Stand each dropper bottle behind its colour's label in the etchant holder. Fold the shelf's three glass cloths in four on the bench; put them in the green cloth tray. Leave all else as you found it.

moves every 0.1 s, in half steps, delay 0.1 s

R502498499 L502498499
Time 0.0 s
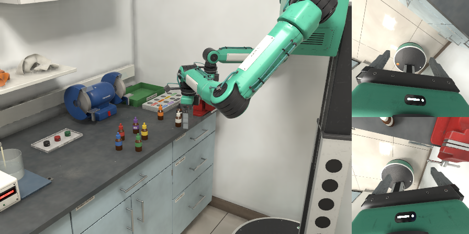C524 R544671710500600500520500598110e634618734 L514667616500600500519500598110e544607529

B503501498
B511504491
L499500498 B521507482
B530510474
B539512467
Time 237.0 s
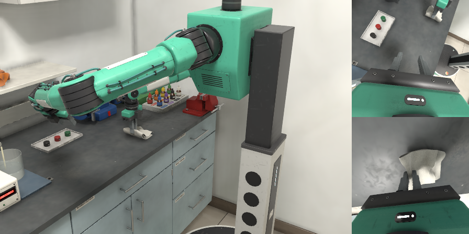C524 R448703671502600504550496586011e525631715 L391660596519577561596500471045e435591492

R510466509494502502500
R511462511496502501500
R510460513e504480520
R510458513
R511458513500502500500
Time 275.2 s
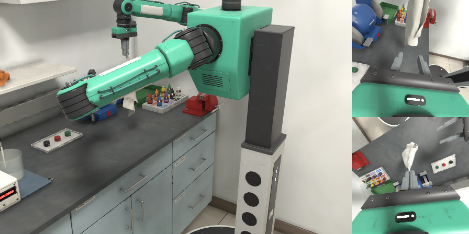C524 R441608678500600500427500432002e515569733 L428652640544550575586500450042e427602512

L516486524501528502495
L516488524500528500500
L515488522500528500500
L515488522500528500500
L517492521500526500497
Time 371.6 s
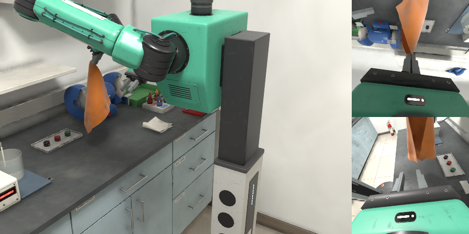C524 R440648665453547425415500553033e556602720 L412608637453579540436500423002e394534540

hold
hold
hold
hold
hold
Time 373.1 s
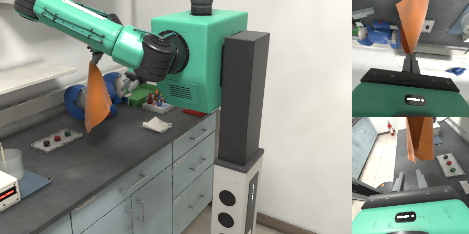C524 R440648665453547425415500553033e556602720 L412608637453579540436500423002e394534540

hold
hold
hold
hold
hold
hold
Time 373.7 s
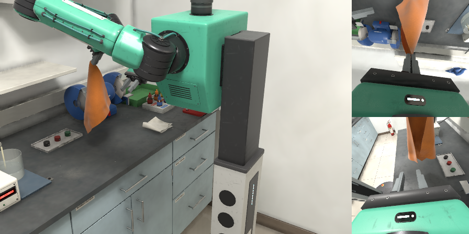C524 R440648665453547425415500553033e556602720 L412608637453579540436500423002e394534540

hold
hold
hold
hold
hold
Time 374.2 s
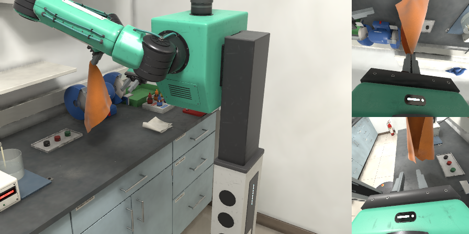C524 R440648665453547425415500553033e556602720 L412608637453579540436500423002e394534540

hold
hold
hold
hold
hold
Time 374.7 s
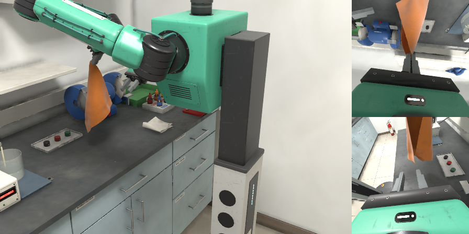C524 R440648665453547425415500553033e556602720 L412608637453579540436500423002e394534540

hold
hold
hold
hold
hold
hold
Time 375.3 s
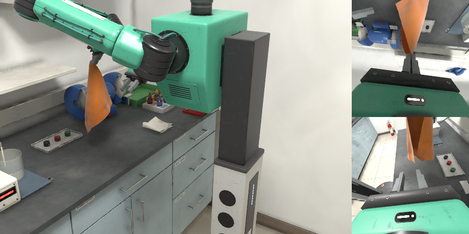C524 R440648665453547425415500553033e556602720 L412608637453579540436500423002e394534540

hold
hold
hold
hold
hold
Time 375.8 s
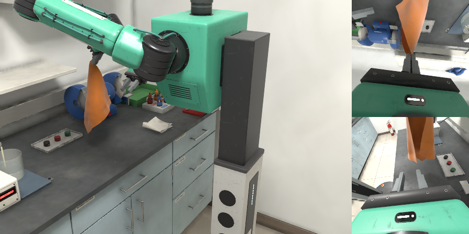C524 R440648665453547425415500553033e556602720 L412608637453579540436500423002e394534540

hold
hold
hold
hold
hold
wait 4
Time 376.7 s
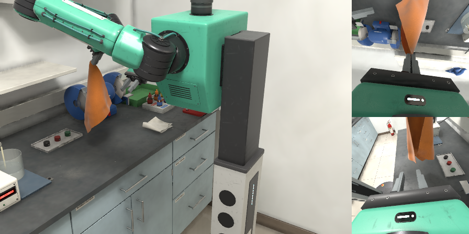C524 R440648665453547425415500553033e556602720 L412608637453579540436500423002e394534540

hold
R493502492502496499500
R481506486502490499500
R470510480500484500500
R465514477500482500497 L499500496
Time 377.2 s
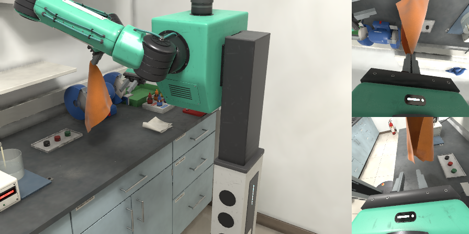C524 R438649664456547424414500550033e553603719 L413607637452579540436500423002e394534540

R464516475500482500500
R466514475500482500500
R471514475500484500500e437514488
R475514475503486501500
R481512475
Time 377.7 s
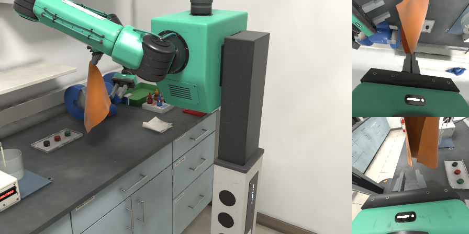C524 R429654658470547417406500535030e536609716 L412608637453579540436500423002e394534540

R488510475500498500500
R492510475
R493510477
R493512477
R494512474
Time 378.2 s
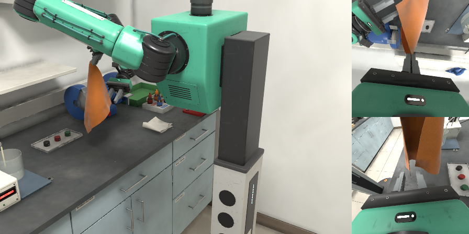C524 R425657652473547416405500531030e530612714 L412608637453579540436500423002e394534540

R496508480
R497504486
hold
hold
hold
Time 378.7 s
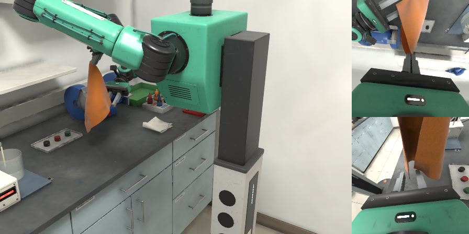C524 R424660648473547416405500531030e528614713 L412608637453579540436500423002e394534540

R501498497
hold
R501498497500500500486
R504498494
R508500493500500500478
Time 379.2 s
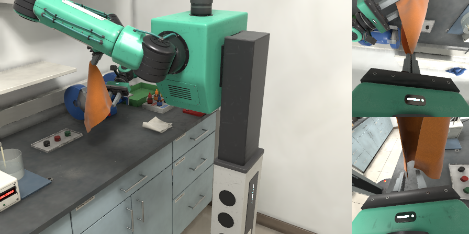C524 R424659648472547416405500531022e528614713 L412608637453579540436500423002e394534540

R508500493
R507498495
hold
hold
hold
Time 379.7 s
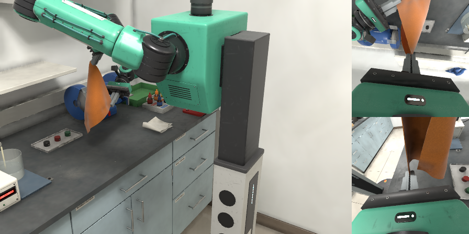C524 R425660647472547416405500531002e529614713 L412608637453579540436500423002e394534540

hold
R508496499506500498500 L504502494501494497500
R514494503509502496500e504476511 L510508492500486494500
R520490507513504495500 L515512490501480491500
R525490509516504491500 L515516488502474488500
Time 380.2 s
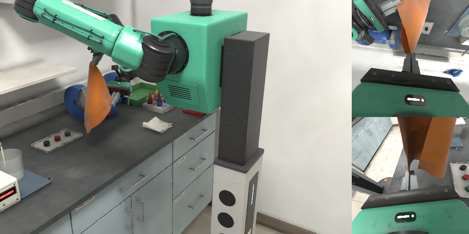C524 R426659648473550418405500532002e530611714 L413609636453580537440502420002e394535541

R527488509518502491500 L516518485501472487500
R526488507519502493500 L516518487502472488500
R527488509520504492500 L516518487504472488500
R528488510518504491500 L516518487504472488500
R528488510518504491500 L516518485501472487500e502510516
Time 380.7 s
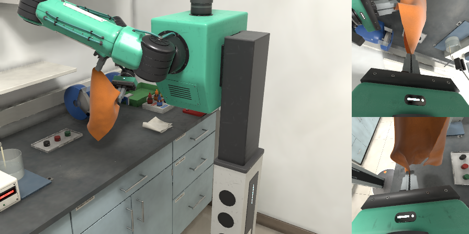C524 R433657651474565429407502536002e534601719 L417614634454585527463509407002e394539546

R527488509518502491500 L518518486501472487500e502510516
R527488509518502491500 L518516486502472488500
R527486509518504491500 L516518487502472488500
R527486509520504490500 L516518487503472486500
R528488510518504491500e500466506 L517518484503472486500
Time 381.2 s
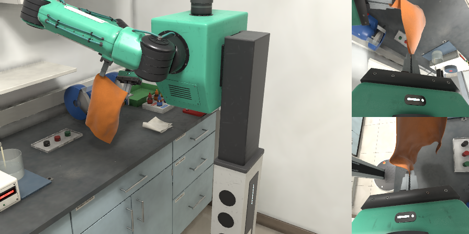C524 R441654654478578442408503539002e537593721 L422619631459590516491514401002e394542550

R530488510518504491500e502468506 L516518485502472488500
R528486510519504493500 L518516486502472488500
R528486510519502493500 L519516488501472487500
R528486510518502491500 L519518488501472487500
R527488509520504490500 L519518488504472488500
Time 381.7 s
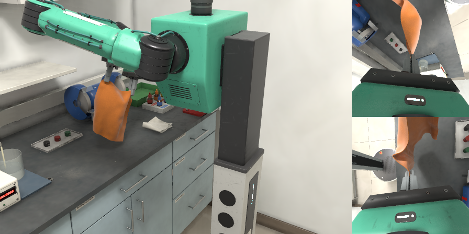C524 R448650658483589457410503543002e539585723 L426625628467594508520515403002e393547551

R527486509520504490500 L518518486504472488500
R529486508518504491500 L518518486501472487500
R530486510518504491500 L519518488501472487500
R529486512518504491500 L517516489502472488500
R528486510518504491500 L519516488502472488500
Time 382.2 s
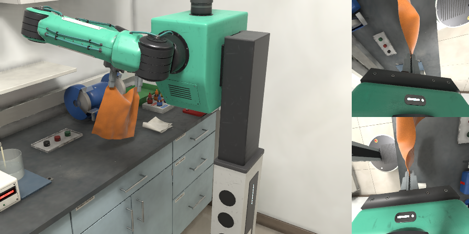C524 R456647662489596474412503547002e540580724 L431630625478597502547513413002e392554551

R528484510518504491500 L519516488503472486500
R528484510518504491500 L519516488503472486500e495520493
R530486510518504491500 L519518488501472487500e496520495
R530486510520502490500 L519518488502472488500e495522493
R528484510520502492500 L518516491504472488500
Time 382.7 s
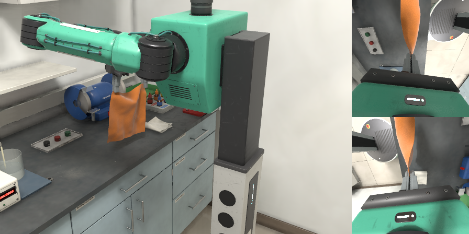C524 R464643665497600491414502551002e540575724 L437635623490599499570507429002e390559550

R527484509519504493500e489478500 L518516491501472487500
R522488506512504493500e490482497 L515512490500478489500
R514490503509502494500e494494500 L510508492502486493500
R509494501e496498500 L505504496
R504498499502500499500 L501500497502498499500
